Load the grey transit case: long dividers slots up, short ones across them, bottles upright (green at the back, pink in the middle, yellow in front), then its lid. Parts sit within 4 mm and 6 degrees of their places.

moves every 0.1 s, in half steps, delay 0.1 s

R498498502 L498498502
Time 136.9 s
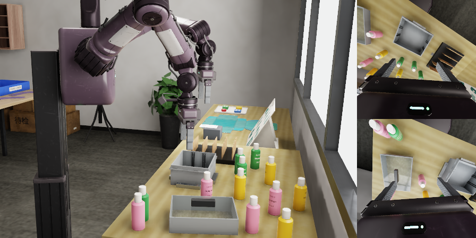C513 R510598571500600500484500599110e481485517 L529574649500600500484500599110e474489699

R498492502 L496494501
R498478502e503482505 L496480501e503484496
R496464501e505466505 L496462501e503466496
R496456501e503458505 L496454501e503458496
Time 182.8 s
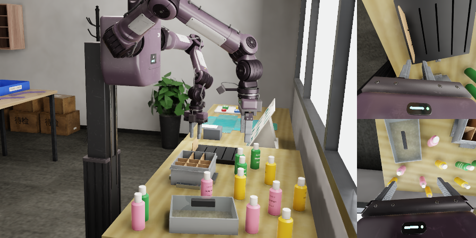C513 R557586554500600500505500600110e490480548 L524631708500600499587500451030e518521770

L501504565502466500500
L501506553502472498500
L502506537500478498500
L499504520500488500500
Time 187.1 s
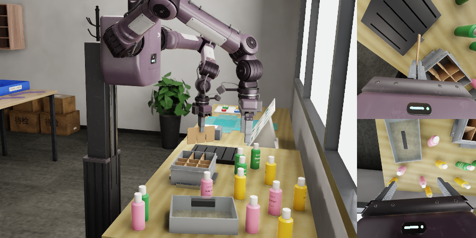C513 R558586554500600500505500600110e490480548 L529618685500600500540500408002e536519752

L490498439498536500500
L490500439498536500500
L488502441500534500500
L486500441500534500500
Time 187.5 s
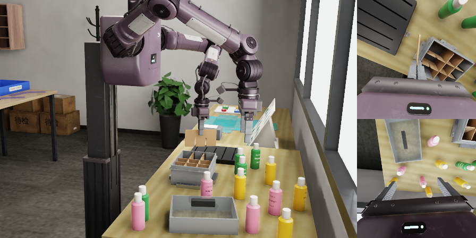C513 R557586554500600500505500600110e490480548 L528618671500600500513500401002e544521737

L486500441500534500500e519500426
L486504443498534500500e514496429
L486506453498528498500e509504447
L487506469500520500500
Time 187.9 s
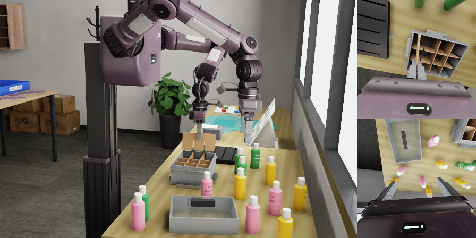C513 R557586554500600500505500600110e490480548 L525618657500600500487500401002e548522721

L492504486500512500500
hold
hold
hold
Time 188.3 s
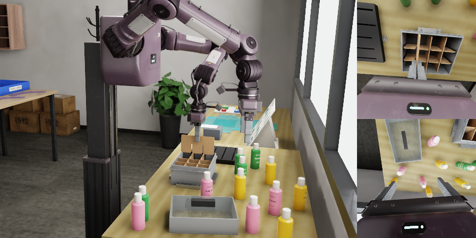C513 R557586554500600500505500600110e490480547 L523619653500600500476500403002e549523716

hold
hold
L500500502
hold
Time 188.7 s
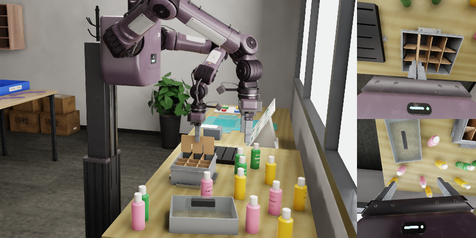C513 R557586554500600500505500600110e490480547 L524619653500600500477500403002e549523716

L499498504
hold
hold
hold
L495508503
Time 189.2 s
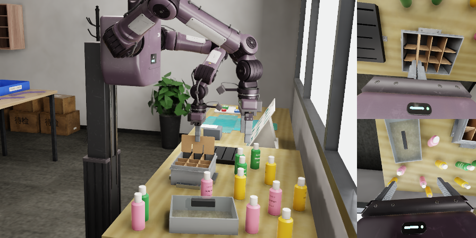C513 R557586554500600500505500600110e490480547 L524619653500600500477500403002e549523716

L493516505
L495522505
L497528504
L497544504
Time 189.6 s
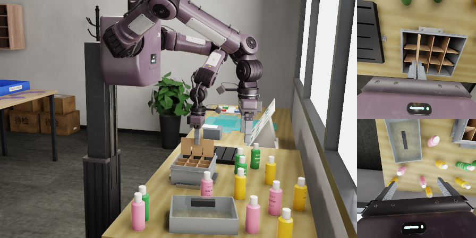C513 R557586554500600500505500600110e490480547 L523624653500600500477500403002e548526716

L500558502
L497566504
L497562504
L499548504
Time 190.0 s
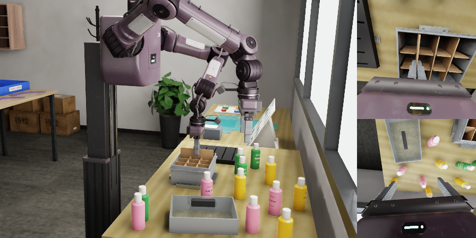C513 R557586554500600500505500600110e490480547 L523636653500600500477500403002e547531715

L499534504500500500528
L497524504
L498514502
L498508502
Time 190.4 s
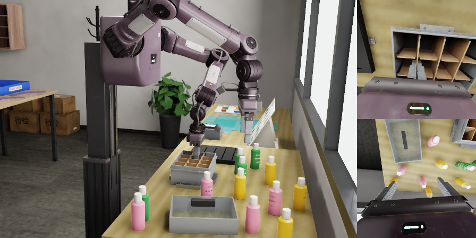C513 R557586554500600500505500600110e490480548 L523642653500600500477500403002e546536714

L497506504
hold
hold
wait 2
L498480502
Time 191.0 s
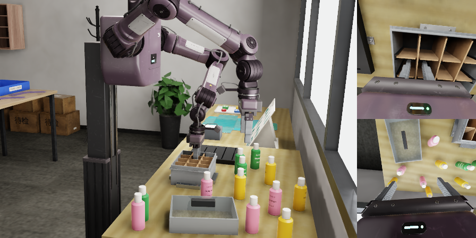C513 R557586554500600500505500600110e490480547 L523643654500600500477500403030e545536714

L500458500500500500512e510472504
L509434495499502496500e512458502
L522420490498504489500e512454502
L547430476497506485500e511456494
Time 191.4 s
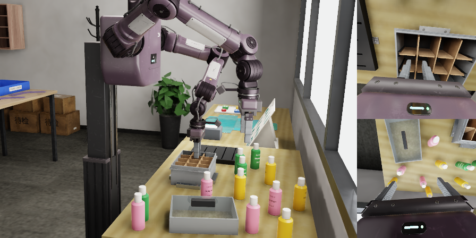C513 R557586554500600500505500600110e490480547 L524635653502600500476500403030e547531714

L572450462495506483500e509462485
L588472452495506483500e504476476
L590490449495508483500e503484472
L592498449495508483500
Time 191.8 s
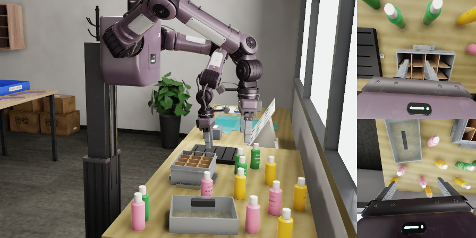C513 R557586554500600500505500600110e490480548 L541623643515599495471500404042e549522710

L592498449493508483500
L588496450493506483500
L581496455495506483500
L560498468494506487500
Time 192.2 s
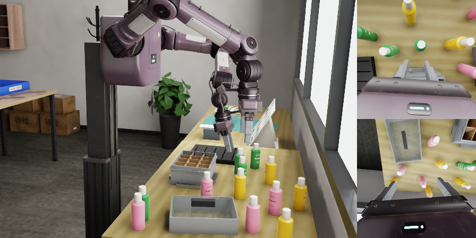C513 R557586554500600500505500600110e490480547 L560623633526596491466500406042e549522705

L538498480495502491500
L517498493
hold
hold
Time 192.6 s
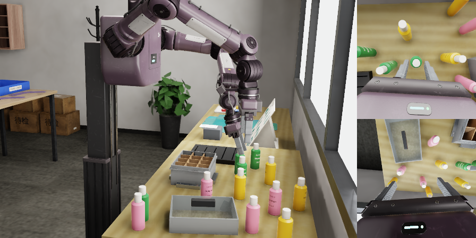C513 R557586554500600500505500600110e490480547 L570623627532594488464500407042e549522702

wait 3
L497500504
hold
L497498504
hold
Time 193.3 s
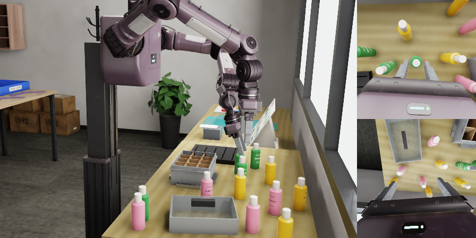C513 R557586554500600500505500600110e490480547 L569623627532594488464500407042e549522702

hold
L498510502500502500500
L498522502
L497530504
L498530502498500500478
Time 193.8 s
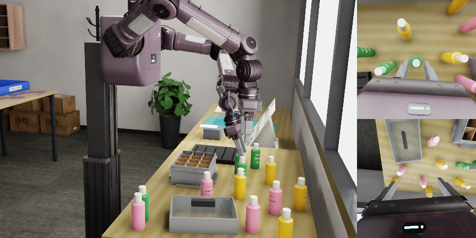C513 R557586554500600500505500600110e490480547 L569625627532594488464500407042e548523701

L498524502
L497516504
L499508504
hold
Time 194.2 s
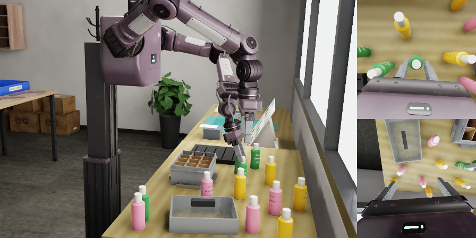C513 R557586554500600500505500600110e490480547 L569631627532594487464500407030e548527701

hold
hold
L498498502500500500495
hold
hold
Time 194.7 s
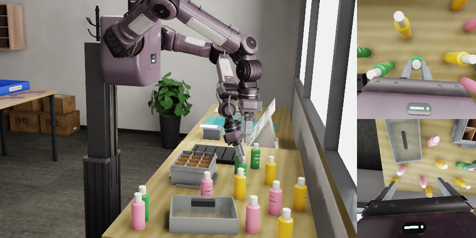C513 R557586554500600500505500600110e490480547 L569632627532594487464500407023e548527700

L497478504500502500500
L495456503500504500500
L487430504500508500500e508458514
L473412505500512500500e509444520
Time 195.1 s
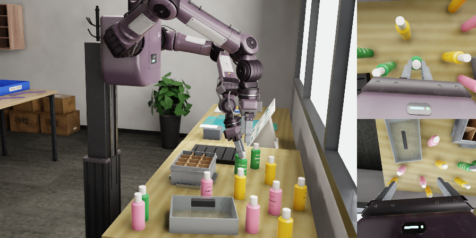C513 R557586554500600500505500600110e490480547 L569625627532594487461500408023e548524702

L450410507500512500500
L429424510500512500500
L412450513500512500500
L400472515500512500500
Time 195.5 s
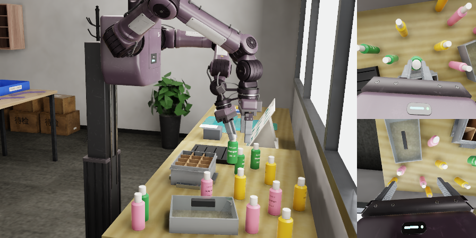C513 R557586554500600500505500600110e490480547 L557607629530594483453500412023e550513707

L398490517500512500500
L404500514500512500500e498500479
L427508512500508500500
L456510509500504500500
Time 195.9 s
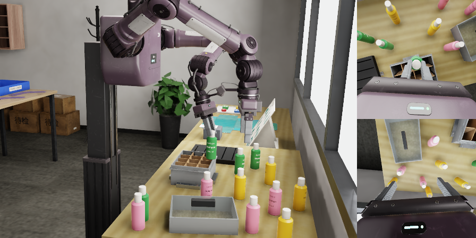C513 R557586554500600500505500600110e490480547 L535606632529594481445500417023e549512704

L479506504
hold
hold
hold
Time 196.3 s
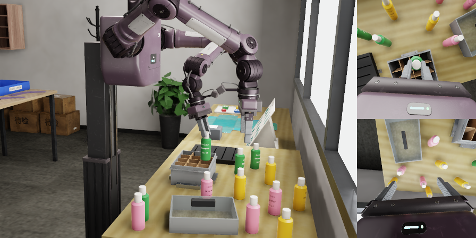C513 R557586554500600500505500600110e490480548 L532607632529594481444500417023e549513702

L497506504
L497516504
L498522502
L500526502
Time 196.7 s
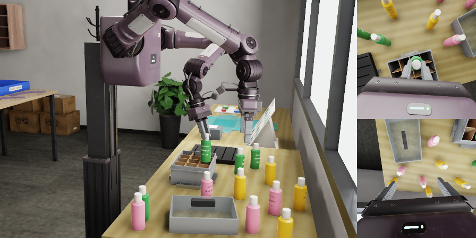C513 R557586554500600500505500600110e490480547 L532611632529594481444500417023e549516702

L499540504
L497554504
L498560502
L498556502
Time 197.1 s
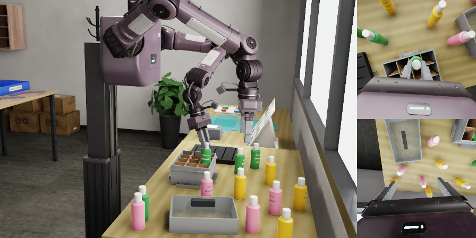C513 R557586554500600500505500600110e490480547 L532621632529594481444500417023e549520702

L497544504
L497530504500500500512
L497518504
L498510502
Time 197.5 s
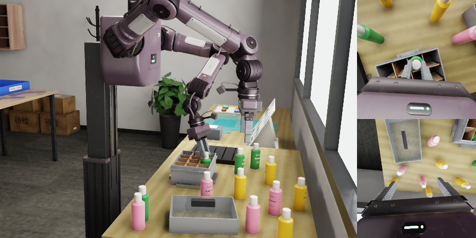C513 R557586554500600500505500600110e490480547 L532630632529594481444500417023e548527701

L498504502
hold
hold
hold
hold
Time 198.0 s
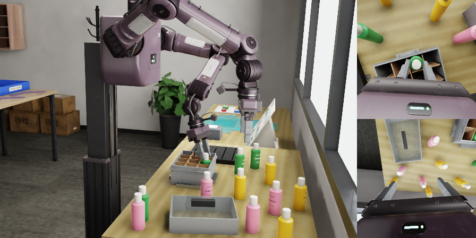C513 R557586554500600500505500600110e490480548 L532631632529594481444500417035e547528701

hold
L500484502
L499466504500500500507
L507454507
L518452513500498500500e509462520
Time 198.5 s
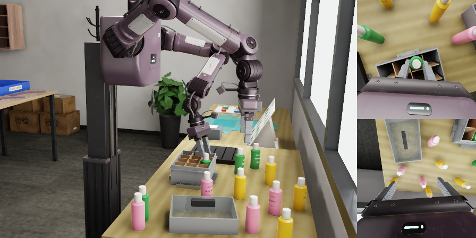C513 R557586554500600500505500600110e490480548 L532628632529594481444500417035e548526701

L542466528
L564482542500496500500
L577494550500494500500
L580500551
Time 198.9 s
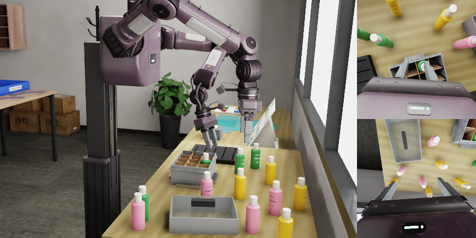C513 R557586554500600500505500600110e490480548 L543620639529594482446500416042e549517714

L580502551500496500500
L580502551500494500500
L573504545
L566506542500496500500
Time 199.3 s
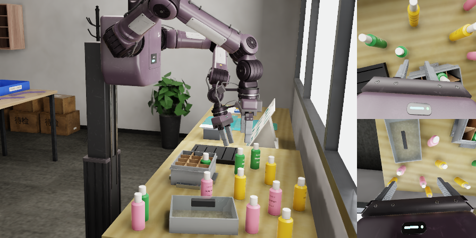C513 R558586554500600500505500600110e490480547 L560621649529594483449500414042e548515724

L549508533
L529508519
L511504508
hold
